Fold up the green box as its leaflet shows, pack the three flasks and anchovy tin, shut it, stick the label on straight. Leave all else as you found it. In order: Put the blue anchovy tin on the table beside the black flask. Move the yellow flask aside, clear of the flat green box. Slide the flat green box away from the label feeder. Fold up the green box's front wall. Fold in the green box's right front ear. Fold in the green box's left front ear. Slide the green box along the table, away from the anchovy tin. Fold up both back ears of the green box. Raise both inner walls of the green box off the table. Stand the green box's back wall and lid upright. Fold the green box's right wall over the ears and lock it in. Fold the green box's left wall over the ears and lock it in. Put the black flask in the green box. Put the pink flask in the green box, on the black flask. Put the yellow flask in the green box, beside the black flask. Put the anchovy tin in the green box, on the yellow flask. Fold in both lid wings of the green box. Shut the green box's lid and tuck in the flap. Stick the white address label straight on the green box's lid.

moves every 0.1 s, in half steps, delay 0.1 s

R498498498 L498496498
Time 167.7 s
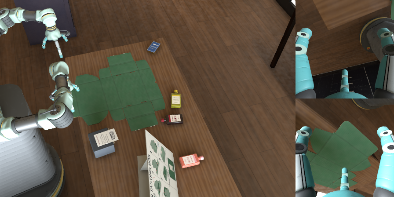C553 R393858522500600500455500589142t500418647i571541647m429541647e405797453 L363854619500600500545500411142t500582647i571459647m429459647e294808631

Rt500508503i497498502m503498502
Rt500537510i482491507m517490507
Rt500569507i462482510m536479510
Rt500592489i451476507m547472507
Rt500580476i456478503m542475503
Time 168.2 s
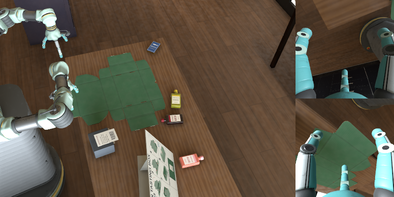C553 R393858522500600500455500589105t500451656i557534653m443533653e405797453 L363854619500600500545500411142t500582647i571459647m429459647e294808631

Rt500548478
Rt500519488i493497500m506496500
Rt500505496i498499499m503498498
Rt500494504i492494491m509495491
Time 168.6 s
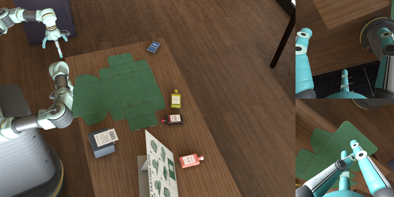C553 R393858522500600500455500589031t500528634i517514657m482510656e405797453 L363854619500600500545500411142t500582647i571459647m429459647e294808631

Rt500481511i495494474m507497474
Rt500477511i502497456m501500458
Rt500478509i509502462m496503464
Rt500484507i506505473m495505477
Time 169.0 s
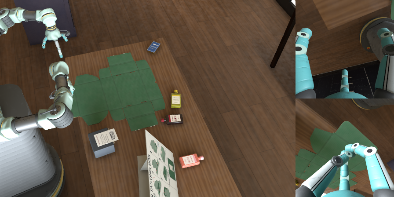C553 R393858522500600500455500589013t500521638i510505636m489504635e405797453 L363854619500600500545500411142t500582647i571459647m429459647e294808631

Rt500491504i502503490
Rt500494502i502501497m497502497
Ri501501498m498501496 L500498496t500499500i499501500m501500500
R503498486500498500500t500496501 L510502477500508500500t500491500i492505500m508505500
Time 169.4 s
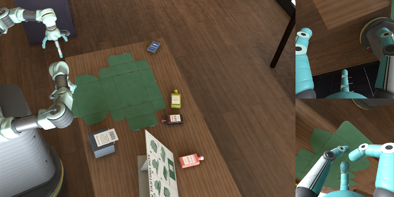C553 R393858522500600500455500589010t500503646i516509610m484509611e405797453 L363854619500600500545500411142t500582647i571459647m429459647e294808631

R508498469500492500500 L526510448500522500500t500488500i490506500m510506500
R514498451500488500500 L542518417500534500500t500489500i490506500m510506500
R516498441502486500500 L552522400502540500500t500492500i491505500m509505500
R517500439502486500500 L554524394500542500500t500494500i490505500m510506500
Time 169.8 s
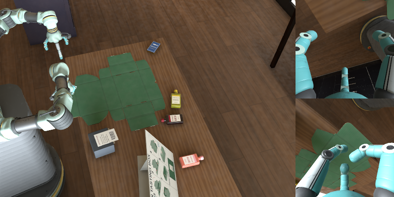C553 R394858518500600500452500588009t500500646i516510608m484509608e405797447 L367856612500600500535500406123t500570647i560465647m440465647e301809629

R517500439500486500500 L554524394500544500500t500495500i492505500
R515500439500484500500 L552524394500544500500t500495500i496502500m503502500
R515498439500484500500 L554524394500544498500t500495500i501500500
R515498439500484500500 L554524396500544498500t500495501i488507500m513507500
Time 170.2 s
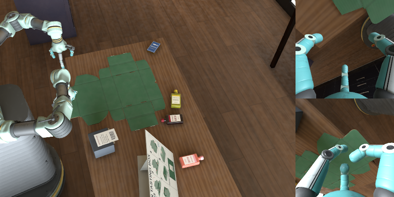C553 R397859510500600500446500584009t500500646i516510608m484509608e405797440 L375859597499600500515500401107t500564647i552470647m448470647e311809625

R516498441500486500500 L554524396500544498500t500500499i499501500m502501500e582518448
R516500441500486498500 L542520415500560500500t500498500i496502500m504502500e572512451
R516500441500486498500 L526512446500586500500t500499499i504497499m495497499
R514498441500484498500 L510502475500610500500
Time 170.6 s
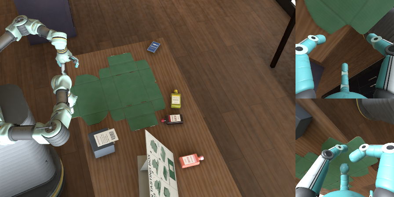C553 R400859501500600501439499579009t500500646i516510608m484509608e404798430 L383864581500600501490501401098t500561647i548472647m452473647e323811617

R514498441498484500500 L501498492498624500500
R510498453498488500500 L498496498498630500500m499499500
R506498470 L498498500500630500500i501500500
R501498486500496500500 L498498502500612500500
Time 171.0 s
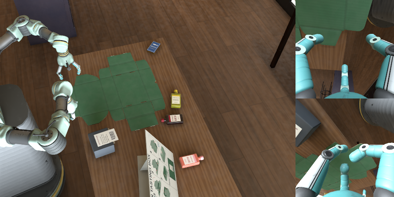C553 R402859492500600500433500574009t500500646i516510608m484509608e401798421 L385864578500600500434500425101t500559646i550471646m449471646e325808615

L498498502500582500500
L498498502500554500500
L498498500500538500500
L498498500500530500500e504506498
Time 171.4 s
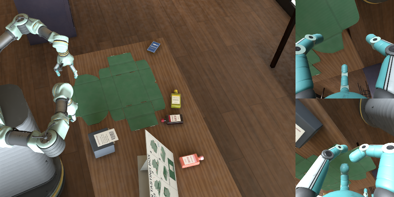C553 R403859490500600500431500573009t500500646i516510608m484509608e401799419 L385864578500600500405500468102t500559646i551471646m449470646e325805615

L498496500500528500500
L498496500500528500500
L498498500500530500500e502492496
L496498496500532500500e499442482
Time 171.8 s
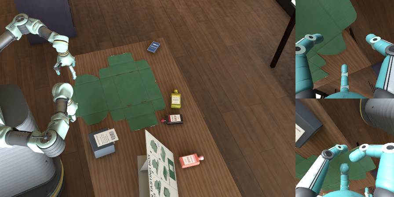C553 R403859490500600500431500573009t500500646i516510608m484509608e401799419 L385864578500600500401500484102t500559646i551471646m449470646e325805615

L496498498500528500500e497390462
Le495380456
L498494504
hold
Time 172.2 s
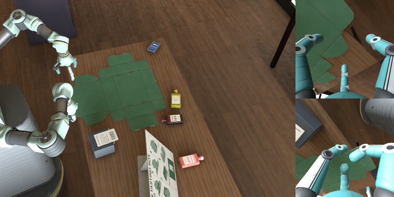C553 R403859490500600500431500573009t500500646i516510608m484509608e401799419 L385864578500600501400500500102t500559646i551471646m449470646e324793611

L498498504
hold
hold
hold
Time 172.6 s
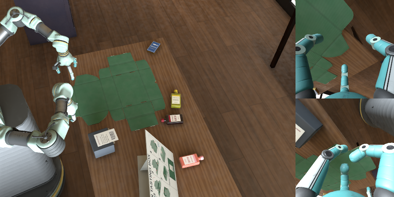C553 R403859490500600500431500573009t500500646i516510608m484509608e401799419 L385864578500600500400500500102t500559646i551471646m449470646e324788609

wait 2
R498496500 L496496500
R496494500
hold
L496496500
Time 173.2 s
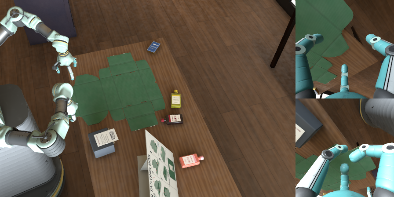C553 R403859490500600500431500573009t500500646i516510608m484509608e401798419 L385864578500600500400500500102t500559646i551471646m449470646e323788609

hold
hold
L498496500500462498500
L498498500500422498500
L498498500500390498500e502500496
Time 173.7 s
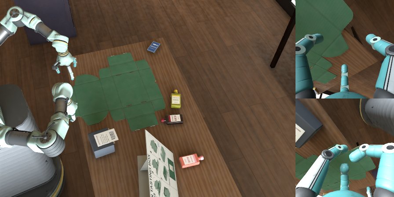C553 R402859490500600500431500573009t500500646i516510608m484509608e401798419 L384864578500600500400500497102t500559646i551471646m449470646e323788609

L496498500500376500500
L496498500500374500500
L498496500500372500500
L498498500500372500500
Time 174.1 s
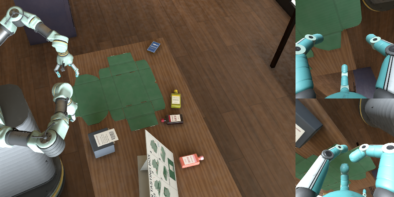C553 R402859490500600500431500573009t500500646i516510608m484509608e401799419 L384864578500600501420500440102t500559646i551471646m449470646e323787609

L498498500498372498500
L498498500500370498500
L496498500500370498500
L496498500500370500500
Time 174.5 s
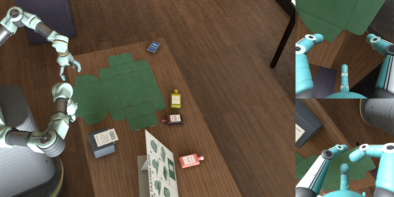C553 R402859490500600500431500573009t500500646i516510608m484509608e401798419 L385864578500600500477500403102t500559646i551471646m449470646e323788609

L496498500500378500500
L498498500500410500500
hold
L498496500500478498500
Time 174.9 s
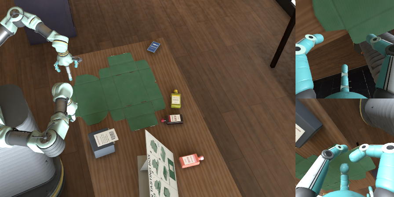C553 R402859490500600500431500573009t500500646i516510608m484509608e401798419 L384864578500600501541501409102t500559646i551471646m449470646e323789610

hold
hold
hold
hold
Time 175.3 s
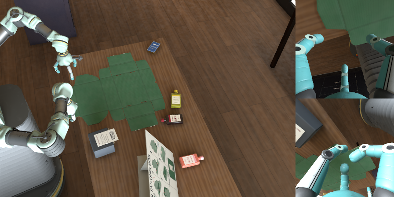C553 R402859490500600500431500573009t500500646i516510608m484509608e401798419 L384864578500600501550500413102t500559646i551471646m449470646e323789610

B500502499
B500507495
B499514490
B499522484
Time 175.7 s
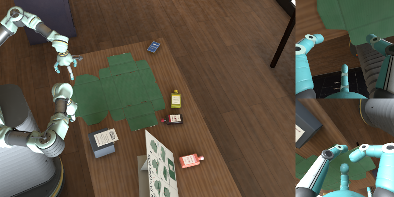C553 R402859490500600501432499574009t500500646i516510608m484509608e399798420 L385864578500600501548501412102t500559646i551471646m449470646e323789612

B499530479
B499537474
B498544470
B498550465
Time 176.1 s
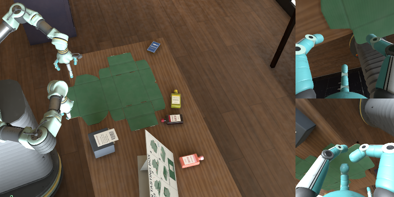C553 R395859494500600500437500577009t500500646i516510608m484509608e391798423 L384864584501600501543500410102t500559646i551471646m449470646e324789618

B498556460
B499561457
B499565454
B499569451
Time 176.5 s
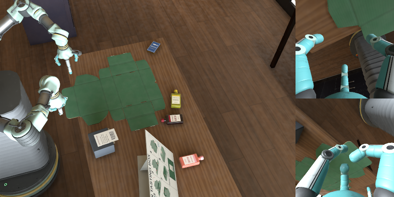C553 R384859502500600501446500584009t500500646i516510608m484509608e372798432 L383864592501600501533501405102t500559646i551471646m449470646e328789633

B499573449
B499575447
B499576446
B499577446
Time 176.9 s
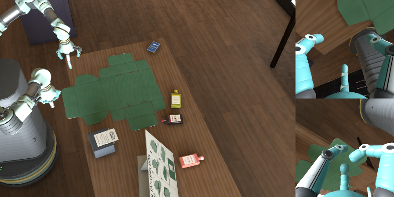C553 R372859514500600500459500591009t500500646i516510608m484509608e350799446 L383864604501600501518500402102t500559646i551471646m449470646e335789651

B499577446
R500498502 B499576446
B499574448
B499571450
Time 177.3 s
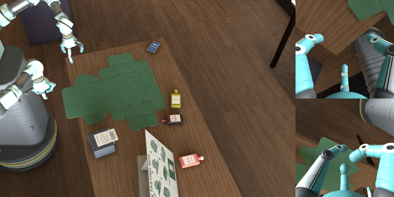C553 R360859529500600500473500596009t500500646i516510608m484509608e328799464 L386864615501600500503500400102t500559646i551471646m449470646e345789669

B499568452
B499564454
B499559458
L498498500 B499554462
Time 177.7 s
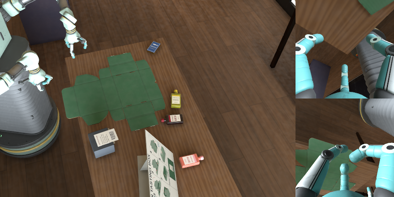C553 R352859544500600500488500599009t500500646i516510608m484509608e309799488 L390864626501600500488500401102t500559646i551471646m449470646e359789688

B498548467
B498542471
B499534476
B499527480
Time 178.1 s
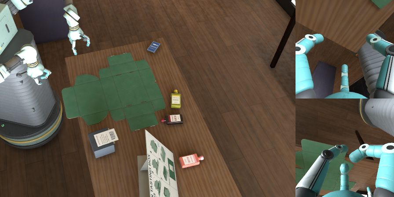C553 R348858554500600500496500600009t500500646i516510608m484509608e300799502 L393864633501600500480500402102t500559646i551471646m449470646e368789696

B499519486
B499512492
B500506496
B500507495
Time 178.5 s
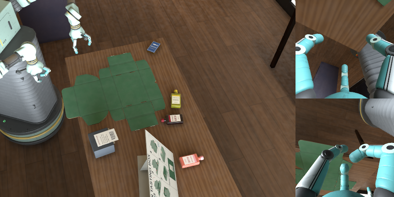C553 R347859557500600500499500600009t500500646i516510608m484509608e298799506 L394864634501600500477500403102t500559646i551471646m449470646e371789699

B500514489
B500525481
B500535474
B500545468
